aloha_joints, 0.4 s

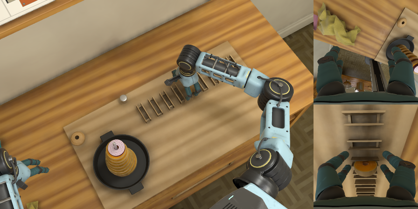R joints 43 65 -47 86 72 -88 35, 478 -433 53, 0 0 -100, 93 -36 0, 74, tips 19 -45 131, 19 45 131, -19 45 131, -19 -45 131. L joints 108 25 -98 54 -76 99 -61, 596 203 293, 0 0 -100, 0 -100 0, 112, tips 19 66 131, 19 -66 131, -19 -66 131, -19 66 131. Torso joints 733. Base. Camera 145 127 1408, 25 -29 -92, -78 -62 -2
[1.888, 0.431, -1.710, 0.940, -1.335, 1.736, -1.060, 1.00, 0.019, 0.066, 0.131, 0.019, -0.066, 0.131, -0.019, -0.066, 0.131, -0.019, 0.066, 0.131, 0.747, 1.143, -0.816, 1.499, 1.258, -1.529, 0.612, 0.66, 0.019, -0.045, 0.131, 0.019, 0.045, 0.131, -0.019, 0.045, 0.131, -0.019, -0.045, 0.131, 0.733, 0.000, 0.000, 0.000]

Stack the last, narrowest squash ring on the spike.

[1.888, 0.430, -1.710, 0.939, -1.335, 1.736, -1.060, 1.00, 0.019, 0.066, 0.131, 0.019, -0.066, 0.131, -0.019, -0.066, 0.131, -0.019, 0.066, 0.131, 0.740, 1.140, -0.819, 1.493, 1.254, -1.518, 0.609, 0.66, 0.019, -0.045, 0.131, 0.019, 0.045, 0.131, -0.019, 0.045, 0.131, -0.019, -0.045, 0.131, 0.733, 0.000, 0.000, 0.000]
